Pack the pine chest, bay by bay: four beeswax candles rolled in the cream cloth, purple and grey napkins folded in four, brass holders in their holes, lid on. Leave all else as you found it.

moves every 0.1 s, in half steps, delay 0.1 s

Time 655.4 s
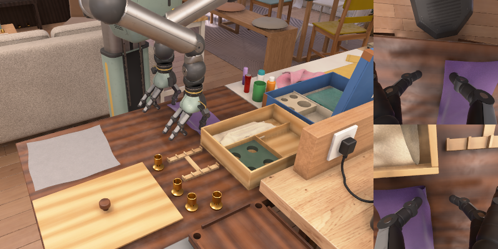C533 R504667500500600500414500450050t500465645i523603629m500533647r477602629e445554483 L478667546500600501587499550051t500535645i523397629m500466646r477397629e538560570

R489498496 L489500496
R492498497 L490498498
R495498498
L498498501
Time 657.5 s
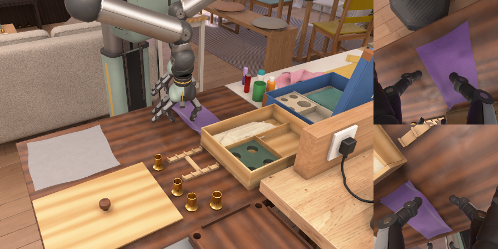C533 R495656502499599510400500495050t500465645i523603629m500533647r477602629e430552480 L492656548501600492600500505051t500535645i523397629m500466646r477397629e550547581

R491496522506530499500 L535496498496528500500
R494494523506528499500e486502498 L535496498496528500500
R494494523504528500500 L533496499496530500500
R495494525504530500500 L532494497496530502500
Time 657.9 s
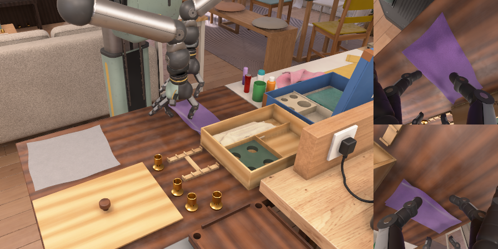C533 R493655506503599515402500517050t500465645i523603629m500533647r477602629e426554479 L500655547498599489599500483051t500535645i523397629m500466646r477397629e557546587

R496496527505530497500 L529494494496528502500
R497498526505530497500 L528496493496530502500
R500498527505530497500 L528498493497530499500e514494520
R501500529504528498500 L525500492498528501500e510494515
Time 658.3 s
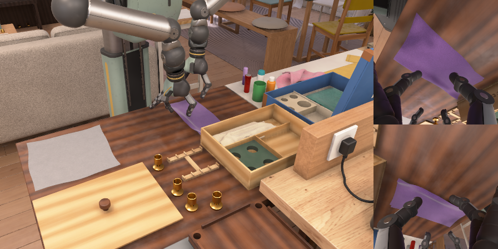C533 R492655511507598517408500539050t500465645i523603629m500533647r477602629e422555478 L507655546494599487592500461051t500535645i523397629m500466646r477397629e563545593

R502502530504528498500 L522502491498530501500
R505502531504530498500 L521504492498530501500
R506504530502530499500 L520506490500530500500
R508506529502530499500 L517506489500530500500
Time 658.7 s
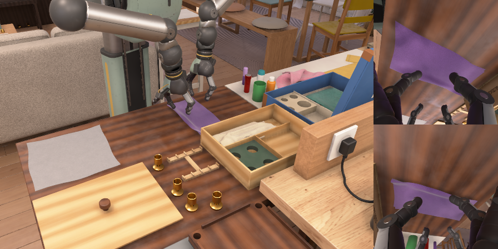C533 R493655518513598518421500561050t500465645i523603629m500533647r477602629e420558478 L512655543491599488579500439051t500535645i523397629m500466646r477397629e565544596

R511506530502530499500 L515506490500530500500
R513506529501528497500 L512506492500528500500
R512506528501526497500e524504503 L510506493497526499500
R510504524502524499500 L508506494497522499500
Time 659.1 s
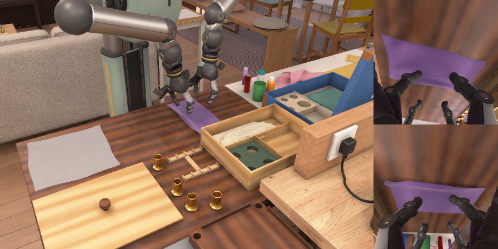C533 R495657523518597515437500577050t500465645i523603629m500533647r477602629e424560478 L516657541488599491563500423051t500535645i523397629m500466646r477397629e565545596

R510502520502518499500 L506504495500518500500
R506502512500512500500 L504502498500512500500
R504502507500508500500 L502500499500508500500
hold
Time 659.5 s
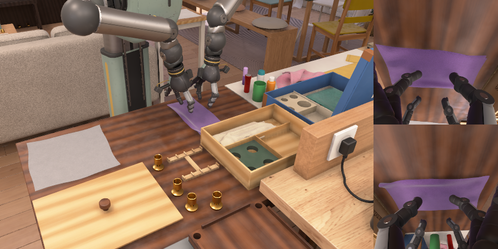C533 R497658527520597513449499586050t500465645i523603629m500533647r477602629e428561478 L517658539487599492552500414051t500535645i523397629m500466646r477397629e564545595

hold
R499498503
hold
hold
R499500503 L500502504
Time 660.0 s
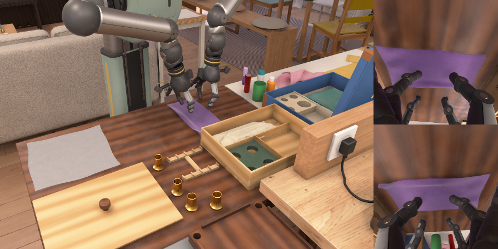C533 R498658527521597513450499587050t500465645i523603629m500533647r477602629e428561478 L517658539487599492550500414051t500535645i523397629m500466646r477397629e564545595

R499504503 L500504504
R502512504 L499512507
R503520505 L499520507
R503524505 L498526510e498512492
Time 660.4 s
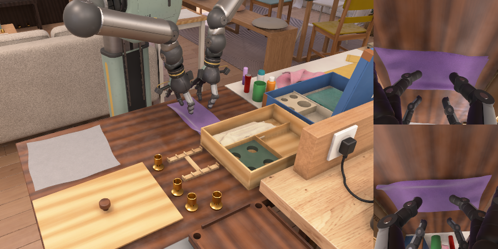C533 R498660528521597513450499586050t500465645i523603629m500533647r477602629e428562478 L517660540487599492550500414051t500535645i523397629m500466646r477397629e564546595

R503526505 L498528510
R500524504 L500524509
R499520503 L499520507
R501516502 L500514504
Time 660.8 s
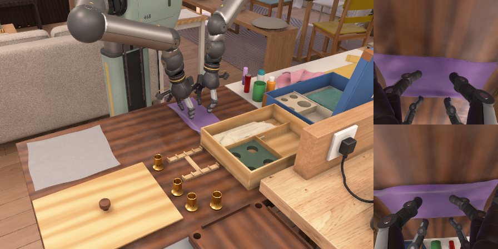C533 R498665528521597513450499586050t500465645i523603629m500533647r477602629e430565478 L517666541487599492550500414051t500535645i523397629m500466646r477397629e564549593

R501512502 L499512503
R499508503 L499510503
R499506503 L501508502
R499506503 L501506502
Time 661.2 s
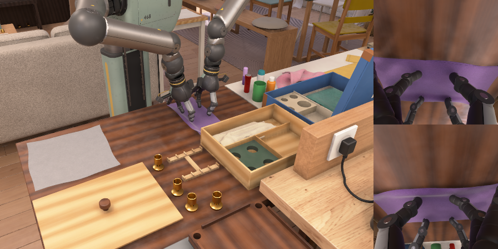C533 R498669528521597513450499586050t500465645i523603629m500533647r477602629e431568478 L517669541487599492550500414051t500535645i523397629m500466646r477397629e564551593

R499506503 L499504503
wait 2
L501500502
hold
Lm500500501
